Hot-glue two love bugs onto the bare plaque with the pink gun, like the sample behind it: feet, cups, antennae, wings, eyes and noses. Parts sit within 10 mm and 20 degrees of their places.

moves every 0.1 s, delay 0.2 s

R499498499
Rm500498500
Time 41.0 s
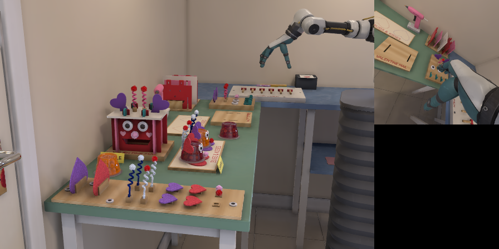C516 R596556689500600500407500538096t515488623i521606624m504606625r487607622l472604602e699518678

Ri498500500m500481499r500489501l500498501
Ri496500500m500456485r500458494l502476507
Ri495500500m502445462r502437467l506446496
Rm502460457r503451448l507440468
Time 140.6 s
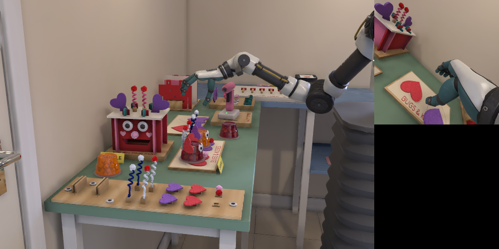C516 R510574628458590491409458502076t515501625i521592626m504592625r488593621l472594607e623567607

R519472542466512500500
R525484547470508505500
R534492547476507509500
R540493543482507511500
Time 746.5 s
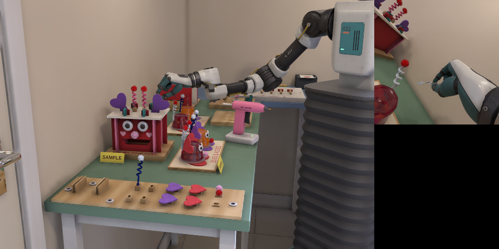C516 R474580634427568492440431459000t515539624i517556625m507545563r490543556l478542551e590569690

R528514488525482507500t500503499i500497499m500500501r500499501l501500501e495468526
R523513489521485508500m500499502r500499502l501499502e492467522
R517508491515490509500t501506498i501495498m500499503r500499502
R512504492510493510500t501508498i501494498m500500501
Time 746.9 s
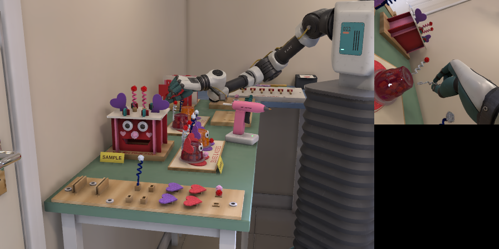C516 R483583630421561494461442429000t514538624i516556625m507545563r490543556l478542551e591559701

R512502492508494510500t501507498i501495498m500500499r500501499l500500499
R512500492505495507500t501504499i501496499
R512498493t500503499i500497499m500500501r500500501l501500500
R509497495m500500502l501500502
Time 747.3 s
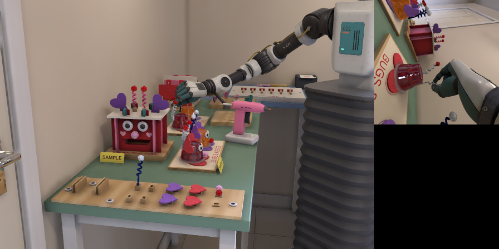C516 R488586628414551495476451416000t514538624i516556625m507544565r490542558l478541553e589553705

Rt500503499m500500503r500499502
hold
hold
hold
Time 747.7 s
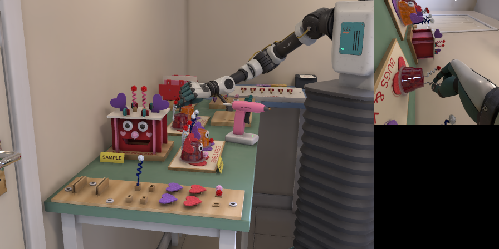C516 R491586626413549493479452415000t514538624i516557625m507544566r490542559l479541554e590553705

hold
R501498498
R501498497t501504499i501496499
hold
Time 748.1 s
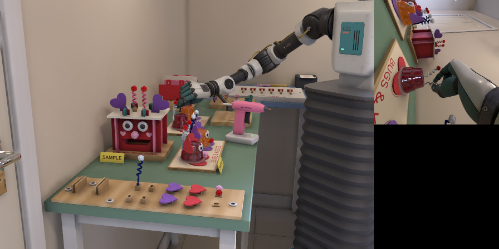C516 R491586626413549493479452415000t514537624i516557625m507544567r490542559l479541554e590553705

Rt501505499m500500499
R501498499
hold
R501498499500500499500t501504499
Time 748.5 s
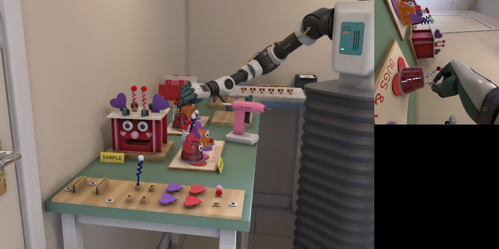C516 R491586626413549493479452415000t514538624i516557625m507544567r490542559l479541554e590553705

R501497499499500496500t501503499m500500501
R501497499498500494500i500497499r500500501
R501497498498500496500l500499501
hold
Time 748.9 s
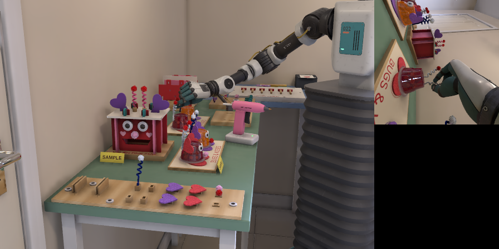C516 R491586626415551493478451415000t514538624i516557625m507544567r490542559l479541554e589552705

hold
hold
R502498499
hold
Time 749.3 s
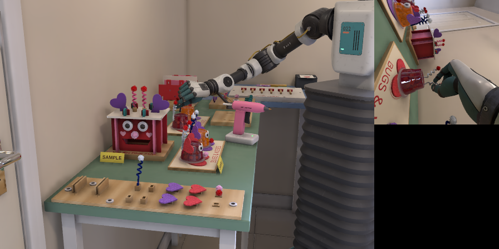C516 R491586626416553492477451416000t515537624i516557625m507544568r490542560l478540555e589552705

hold
hold
hold
hold
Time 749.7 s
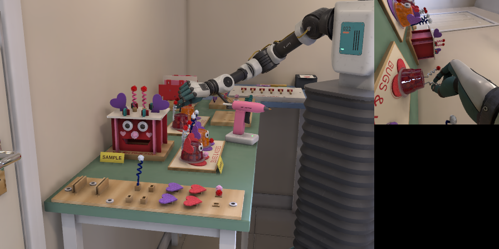C516 R491587626416553492477451416000t515537624i516557625m507544568r490542560l478540555e589552706

hold
Rt500504499i501496499
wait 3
Rt500503499i500497499
Rm500499501r500500501
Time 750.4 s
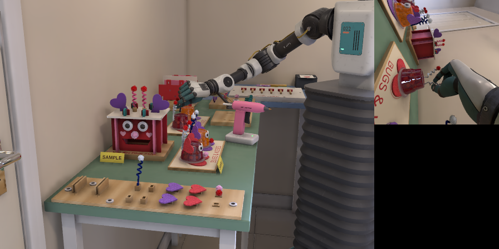C516 R491586626416553492477451416000t514538624i517557625m507544568r490542560l478540555e589552706

Rt500502499i500498499m500499502l501500501
Rr500499501
Rt500504499i500497499r500499501
Rt501507498i501493498
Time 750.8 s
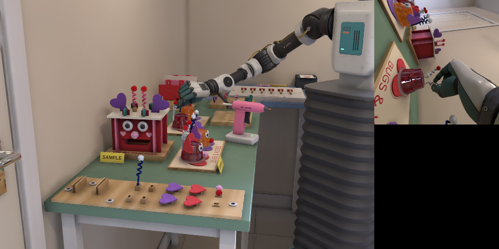C516 R491586626416553492477451416000t514537624i516557625m507543569r490541561l479540555e589552706

Rt501511497i502489497m500500498r500501498l500501498
Rt501510497i502490497m500500497r500500497
Rt501508497i501492497m500500497r500500497l500501498
Rt500506498i500495498m500500497r500501497l500501498
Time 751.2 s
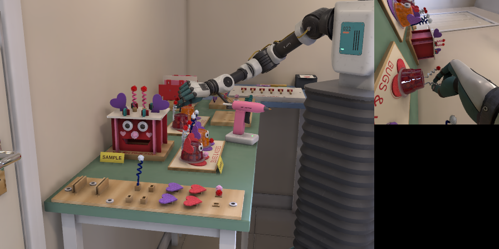C516 R491586626416553492477451416000t514538624i517556625m507543568r490541561l479540555e589552706

Rt500504499i500497499m500501498r500501498
Rt500503499m500501500r500501500l501500500
Rt501503499i501498499m500500502r500500502l501499502
Rt501502499m500500503r500499503
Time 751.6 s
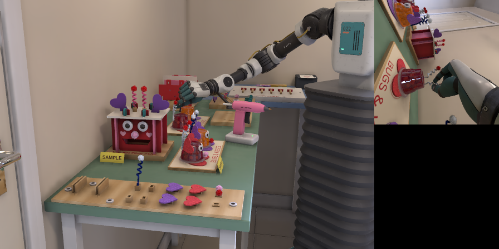C516 R491586626416553492477451416000t514538624i516556625m507544565r490542558l478541552e589552706

Ri500498500m499500503r500499503l500499502
Rt500505499i500496499
Rt501509497i501491497m500500499r500500499
Rt501507498i501492497m500500497r500501497l500501498
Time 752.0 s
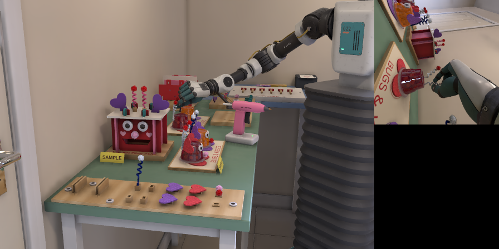C516 R491586626416553492477451416000t514538624i516557626m506544568r490541561l479540555e589552706

Rt501505499i501495499
Rt501504499i501496499
Rt500503499i500497499r499500500
Rt500502499i500498499m500500501r499500501l501499501
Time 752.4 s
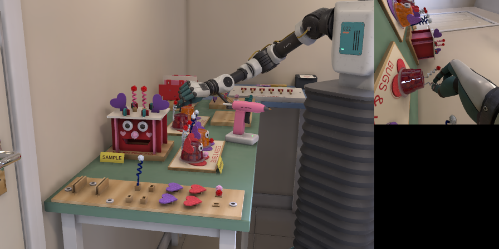C516 R491586626416553492477451416000t514538624i516556625m506544566r490542558l478541553e589552706

Ri500499499m500500502r500499502l501499502
Rt500502500m500500503r500499503
Rt501502500m500499503l500500502
Rt501506499i501494499
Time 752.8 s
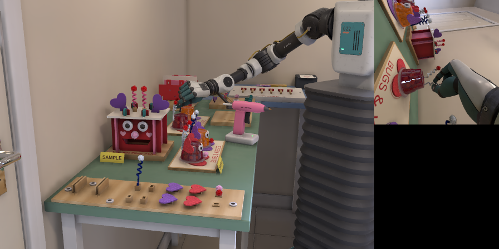C516 R491586626416553492477451416000t514538624i516557625m506544568r490541560l479540555e589552706

Rt501506498m500500499r500501499l500500499
Rt501504499i501496499m500501498r500501498
Ri500497499
Rt500503499i500498499r500499500
